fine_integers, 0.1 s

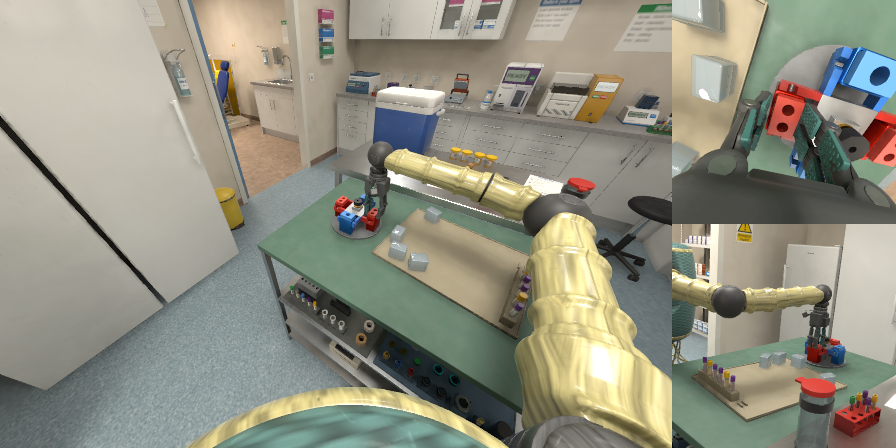R 816 -315 102, -1 -2 -100, 72 70 -2, 43. Base. Head -12 40. Camera 134 -18 637, 75 -15 -64, -20 -98 0
81649,-31505,10204,12234,28922,-322,4257,0,0,0,-2012,6941

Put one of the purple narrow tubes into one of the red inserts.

81696,-31469,10253,12232,28923,-321,4256,-20,0,0,-1994,6940
